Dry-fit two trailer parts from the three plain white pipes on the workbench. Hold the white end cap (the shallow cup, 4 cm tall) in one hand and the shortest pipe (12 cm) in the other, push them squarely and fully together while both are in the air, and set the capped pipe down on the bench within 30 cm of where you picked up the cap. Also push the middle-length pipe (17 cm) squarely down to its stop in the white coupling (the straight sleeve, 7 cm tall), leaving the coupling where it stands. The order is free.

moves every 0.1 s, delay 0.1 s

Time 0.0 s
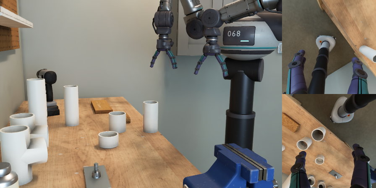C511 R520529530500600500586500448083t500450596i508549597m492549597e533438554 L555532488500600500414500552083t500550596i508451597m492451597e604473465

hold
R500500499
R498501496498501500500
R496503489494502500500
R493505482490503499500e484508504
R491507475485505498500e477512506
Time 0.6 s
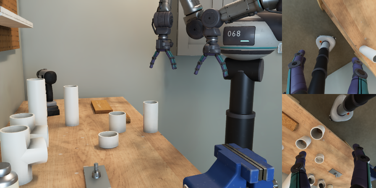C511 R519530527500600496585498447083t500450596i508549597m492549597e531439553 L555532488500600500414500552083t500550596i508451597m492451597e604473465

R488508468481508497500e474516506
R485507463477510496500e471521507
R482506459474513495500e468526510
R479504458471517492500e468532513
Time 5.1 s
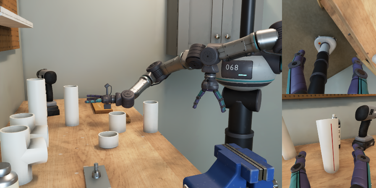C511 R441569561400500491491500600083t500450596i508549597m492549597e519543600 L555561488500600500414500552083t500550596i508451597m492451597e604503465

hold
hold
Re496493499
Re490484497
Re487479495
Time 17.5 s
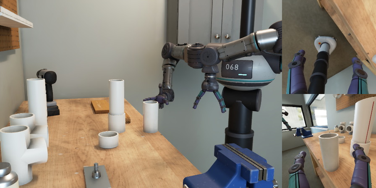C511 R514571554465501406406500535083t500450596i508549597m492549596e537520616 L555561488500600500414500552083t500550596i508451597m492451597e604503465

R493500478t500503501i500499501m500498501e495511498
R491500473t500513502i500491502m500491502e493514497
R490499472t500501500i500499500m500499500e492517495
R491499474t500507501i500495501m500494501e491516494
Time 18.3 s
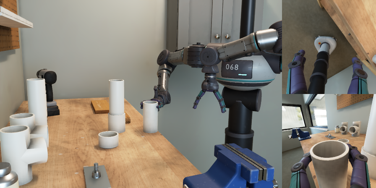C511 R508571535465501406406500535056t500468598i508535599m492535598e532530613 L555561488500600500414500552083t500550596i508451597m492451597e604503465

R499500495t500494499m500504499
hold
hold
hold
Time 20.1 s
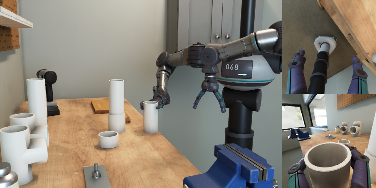C511 R507571532465501406406500535051t500467596i508530597m492527597e531532612 L555561488500600500414500552083t500550596i508451597m492451597e604503465

Rt500499500i500495500m500501500
Ri500495500m500501500
Rt500501500i500500499m500499500
Rt500519497i500489498m500486498
Rt500535489i500476493m500474493
Rt500542480i500467488m500467487
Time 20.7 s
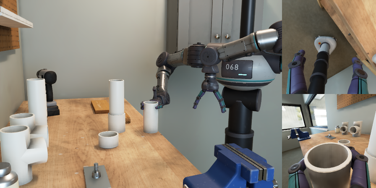C511 R507571532465501406406500535047t500469596i508526597m492526597e531532612 L555561488500600500414500552083t500550596i508451597m492451597e604503465

Rt500537483i500466487m500466486
Rt500535483i500463484m500462483e494497497
Rt500533484e488492495
R500499500e487491494
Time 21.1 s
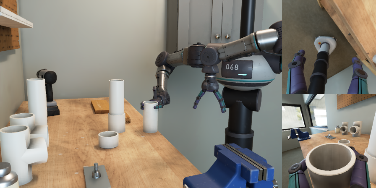C511 R507571532465501406406500535039t500476594i508526596m492526596e530532612 L556561488500600500414500552083t500550596i508451597m492451597e604503465

R499496500e492491497
R498493499500499501500e495494497
R495492493500497500500
R491493486500495500500
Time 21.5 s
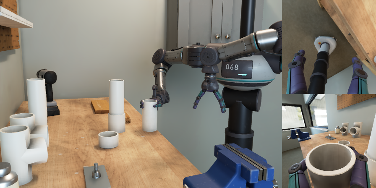C511 R506569532466500406406500534035t500476594i508523596m492523596e526528610 L556561488500600500414500552083t500550596i508451597m492451597e604503465

R491495476500494500500t500534483i500469487m500468486
R494498466500494500500
R501499459500496500500
R507499457500498499500
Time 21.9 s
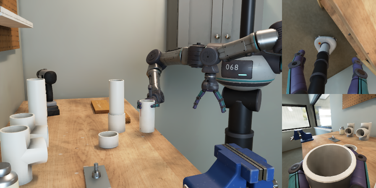C511 R503567520474500404404500526035t500476594i508522595m492522596e519529604 L555561488500600500414500552083t500550596i508451597m492451597e604503465

R508499460
R507499464501499501500
R507500463
R510500458501499500500
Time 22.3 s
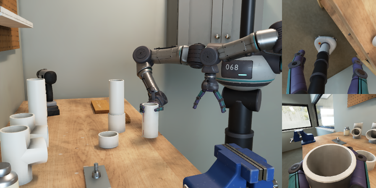C511 R506567503475501403403500525035t500476594i508522595m492522596e502525580 L555561488500600500414500552083t500550596i508451597m492451597e604503465

R511499456500498499500
R511499455
R509500460500499500500
R507502467
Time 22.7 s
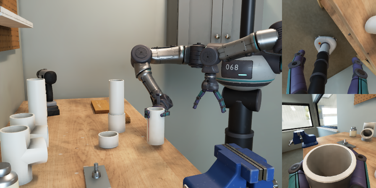C511 R511567484477501403403500523035t500476594i508522595m492522596e498523556 L555561488500600500414500552083t500550596i508451597m492451597e604503465

R505505478
R503508489
R501508496
R501505499500499500500
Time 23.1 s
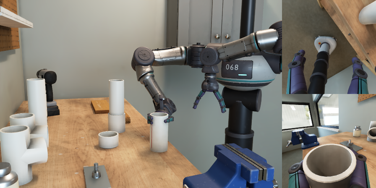C511 R512570476477501403403500523035t500476594i508522595m492522596e500525545 L555561488500600500414500552083t500550596i508451597m492451597e604503465

R500503500
R500502501
hold
hold
Rt500525491i500477492m500476491 L498502498499502502500
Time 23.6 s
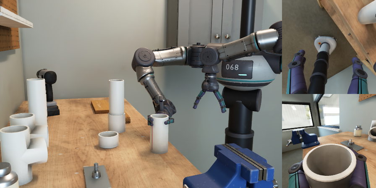C511 R512571476478501402402500522035t500476594i508522595m492522596e501526544 L556561488500600500414500552083t500550596i508451597m492451597e604503465

R500501502t500508499i500493499m500492499 L497504495498503505500
Rt500501500i500500501m500500501 L494508492496505509500
Rt500501500 L492510488494508512500
Rt500501500i500499500m500499500 L491511487493510514500
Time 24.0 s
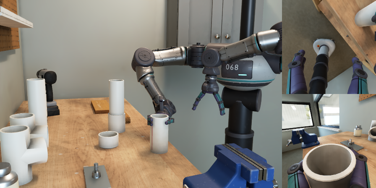C511 R512571476478501402402500522040t500473594i508524596m492524596e500526544 L554563486493600497417496556083t500550596i508451597m492451597e605504465

R500500502i500499500m500499500 L490511487492510515500
Rt500500499i500502499m500502499 L489510487492510515500
Rt500496501i500507500m500507500 L489510488492510515500
Rt500491502i500512500m500512500 L489509490492510515500
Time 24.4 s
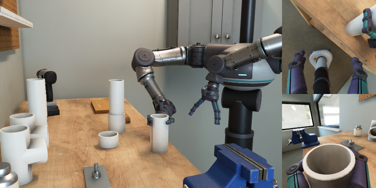C511 R512571476478501402402500522043t500471594i508525596m492526596e500526544 L549568480471595489428486568083t500550596i508451597m492451597e608505462

R500500502t500486502i500515500m500515500 L488507490492509515500
R502500507t500487501i500513500m500513500 L488505492491509515500
R504500514t500489500i500511500m500511500 L489505493491509515500
R506499524t500492500i500509500m500509500 L490504494492509515500
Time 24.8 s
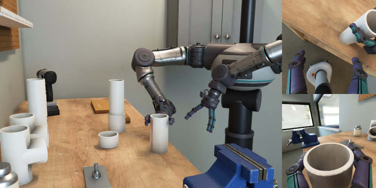C511 R512571477478501402402500522067t500460596i508538596m492538597e500526545 L545571476452586484440481578083t500550596i508451597m492451597e609509460

R506499532500501500500 L490503495492509516500
R501502535501503499500 L490502497491509516500
R493505535502506499500e498503531 L490501498491509516500
R479510532503510499500 L490500499491509516500
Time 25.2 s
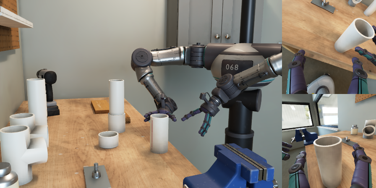C511 R514571490476502403403500524083t500450596i508549596m492549596e499526554 L539572474429568482458480589083t500550596i508451597m492451597e612517457

R467514528504514498500 L491500500491509516500
R460517524505517497500 L492499502491509516500
R457518521506518497500 L493499504492508516500
R456517516506518498500 L494499504492508516500
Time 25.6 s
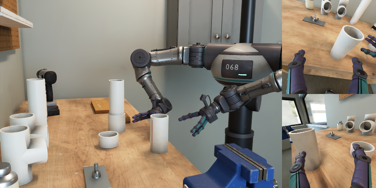C511 R501577502458508409409501542083t500450596i508549596m492549597e499527565 L535572474413548485475484595083t500550596i508451597m492451597e616528456

R458515510506516498500 L494499506492508516500
R468512505504512498500 L495498507492508517500
R479507501502509498500 L496498509493508517500
R490503500501505499500 L497498510493508516500
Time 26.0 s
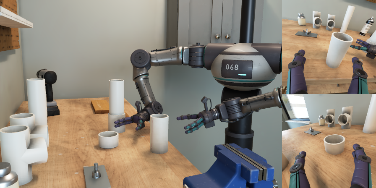C511 R484584507440516422421500561083t500450596i508549596m492549597e499528565 L532572476403524492489491599083t500550596i508451597m492451597e620540457

R497501500 L498499510494507515500e510531512
L499499508495506511500e508525512
L500500505496504507500e505516508
L500500503498502504500
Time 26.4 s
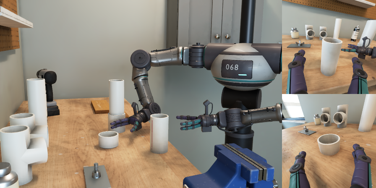C511 R481585508436518425424500565083t500450596i508549596m492549597e499528564 L531571480400504500500498600083t500550596i508451597m492451597e624552462

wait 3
L500499500
hold
L500499500
hold
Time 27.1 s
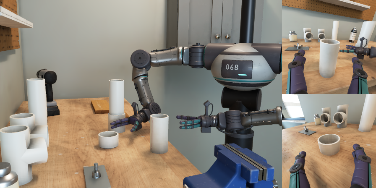C511 R481585507436518425424500565083t500450596i508549596m492549597e499528564 L531571481400500502502500600083t500550596i508451597m492451597e624554463

L500499500
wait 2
R496502495 L494500501t500498500i500502500m500502500
R492505490 L486499502t500495500i500505500m500505500
R487508484 L477499502t500495500i500505500m500505500
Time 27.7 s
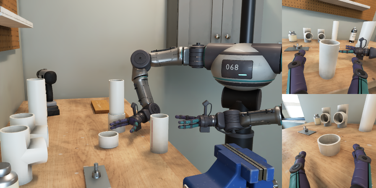C511 R480585506436518425424500565083t500450596i508549596m492549597e499528563 L529571481400500502502500600083t500549596i508452597m492452597e623554463

R484509481 L471500502t500495501i500504501m500504501
R484508480 L470500502t500480503i500515503m500515503
R484506481 L473500502t500499500i500501500m500501500
R486504482 L476500501t500489501i500509501m500509501
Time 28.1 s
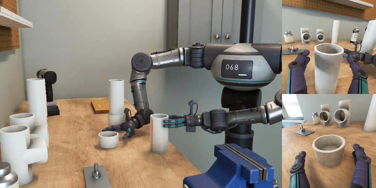C511 R474589498437517425424500564083t500450596i508549596m492549597e499531555 L517570482400500502502500600063t500536598i508462599m492462599e613554467

R488503485 L480500501t500509498i500494498m500494498
R491501489 L485500500t500507498
R494500493 L490500500
hold
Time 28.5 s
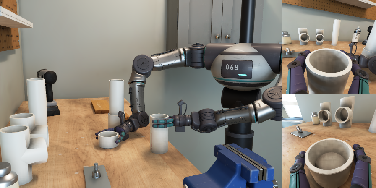C511 R469590492437517425424500564083t500450596i508549596m492549597e500532549 L509571482400500502502500600072t500542597i508459598m492459598e605554472

L499499500
R500500500
hold
hold
Rt500502500i500497500m500498500 Lt500497500i500501500m500501500
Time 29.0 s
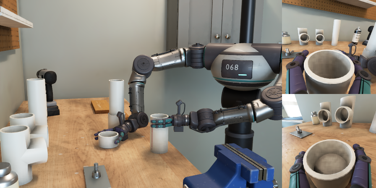C511 R468590492436518425424500565083t500450596i508549596m492549597e500533549 L509570482400500502502500600075t500544596i508457597m492457597e604554473

Rt500506500i500494500m500494500 Lt500494500i500504500m500504500
hold
Rt500505500i500495500m500495500 Li500504500m500504500
Rt500504500i500495500m500495500 Lt500498500i500504500m500504500
Ri500495500m500495500 Li500504500m500504500
Rt500503500i500495500m500495500 Lt500498500i500504500m500504500
Rt500503500i500495500m500495500 Lt500498500i500504500m500504500
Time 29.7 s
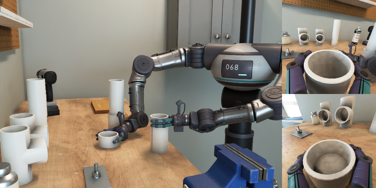C511 R468590492436517425424500565069t500459596i508539597m492539597e500533549 L509570482400500502502500600062t500537596i508464597m492464597e604554473

Rt500503500i500494500m500495500 Lt500497500i500505500m500505500
Rt500503500i500494500m500495500 Lt500497500i500505500m500505500
Rt500498500i500494500m500499500 Lt500497500i500505500m500505500
Rt500508501i500493501m500493501 Lt500497500i500505500m500505500
Rt500528498i500481499m500480499 Lt500497500i500505500m500505500
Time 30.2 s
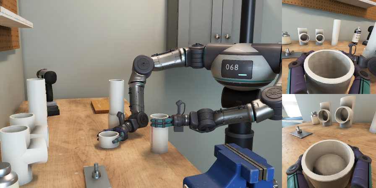C511 R468590492436517425424500565063t500460596i508534596m492536597e500533549 L509570482400500502502500600053t500534596i508470597m492470597e604554473

Rt500543489i500469494m500468494 Lt500497500i500505500m500505500
Rt500543485i500465490m500464491 Lt500496500i500505500m500505500
Rt500542484i500463489m500462490 Lt500501500i500502500m500502500
Lt500484498i500511498m500511498
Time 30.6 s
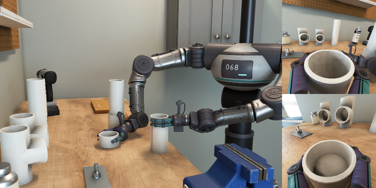C511 R468590492436517425424500565057t500466596i508533597m492534597e500533549 L509570482400500502502500600046t500531596i508474597m492474597e604554473

Lt500468490i500523493m500523493
Lt500459480i500531487m500531487
R500496500 L500497501t500464482
R501493500 L501493500t500467483m500529488
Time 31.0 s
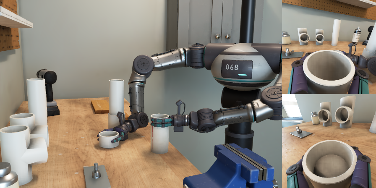C511 R468590492436517425424500565057t500466595i508533596m492534597e500533549 L509570482400500502502500600035t500524595i508478596m492478596e604554473

R505488499500498500500 L503485500500501500500
R511485497499496501500 L507477500500502500500
R522485494497492502500 L512470499500504500500
R531486491495489503500 L516465499500505500500
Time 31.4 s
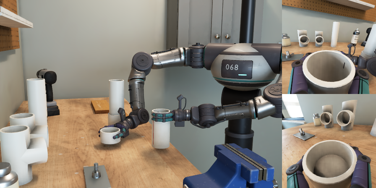C511 R471586491438517423422500562057t500466595i508533596m492534597e499530551 L510565482400500504504500600035t500524594i508479595m492479595e606550469

R538487489493486503500 L518463500500506500500
R543488488493484503500 L519462500500506500500
R544489487493484503500 L519462500500506500500
R543489487493484503500 L518466500499505500500
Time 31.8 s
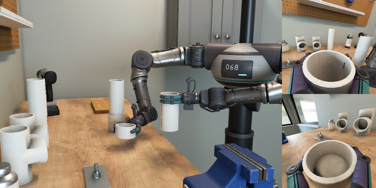C511 R486580486454507411411501546057t500466595i508533596m492534597e499528551 L517549482401500512512500599035t500525594i508479595m492479595e611537460

R542490488493484503500 L513474500500504500500
R539490489494486503500 L508482500500503500500
R529492491495489502500 L504490500
R519495494497493502500
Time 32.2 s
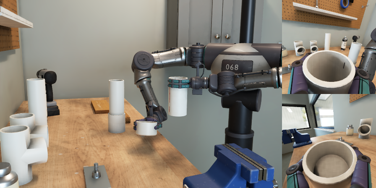C511 R504576481475497403403501525057t500466595i508533596m492534596e500529546 L523538482402501518518500598035t500525594i508479595m492479595e617527456

R510498498499496501500
R503499500
hold
hold
